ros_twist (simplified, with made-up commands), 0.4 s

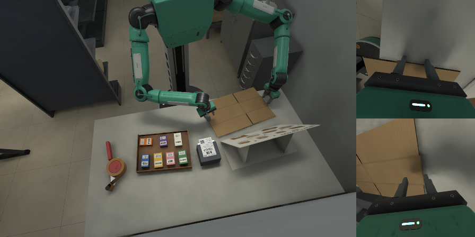R 526 6 64, 0 30 -95, 0 -95 -30, 43. L 526 449 12, 0 -4 -100, 100 0 0, 50. Base. Camera 1058 -328 1066, -50 11 -86, 33 94 -7

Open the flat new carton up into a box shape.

right_twist: {linear: {x: 0.001, y: -0.016, z: -0.075}, angular: {x: 0.09, y: -0.01, z: 0.00}}
right_gripper: {position: 0.043}
left_twist: {linear: {x: 0.000, y: -0.001, z: 0.000}, angular: {x: 0.00, y: 0.00, z: 0.00}}
left_gripper: {position: 0.050}
cmd_vel: {linear: {x: 0.000, y: 0.000}, angular: {z: 0.000}}
